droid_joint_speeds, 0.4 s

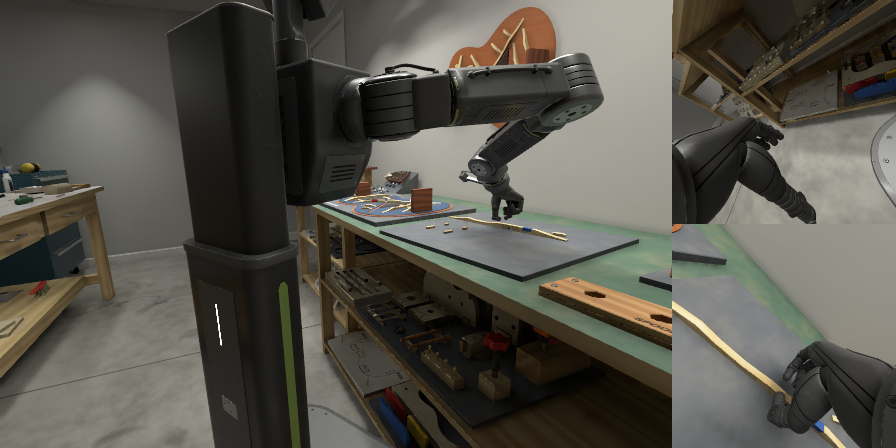R joints 98 48 -122 99 50 -59 93, 583 -271 813, 0 -1 -100, 92 -39 0, 9, tips 14 24 91, 15 55 92, 5 36 62, -8 34 55, -18 33 50. L joints 8 43 -112 78 135 69 -31, 128 289 436, 6 5 -100, -98 -21 -7, 81, tips 13 10 103, 18 -89 104, 3 -90 105, -11 -90 102, -24 -88 86. Torso joints 640. Base. Camera -441 -506 1035, 75 63 -22, 63 -77 -5

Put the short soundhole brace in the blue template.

[-0.09, -0.03, 0.00, -0.05, -0.07, 0.04, 0.05, 0.88, 0.000, 0.000, 0.000, 0.000, 0.000, 0.000, 0.000, 0.000, 0.000, 0.000, 0.000, 0.000, 0.000, 0.000, 0.000, 0.00, 0.00, 0.00, 0.00, 0.00, 0.00, 0.00, 0.00, 0.000, 0.000, 0.000, 0.000, 0.000, 0.000, 0.000, 0.000, 0.000, 0.000, 0.000, 0.000, 0.000, 0.000, 0.000, 0.000, 0.000, 0.000, 0.000]
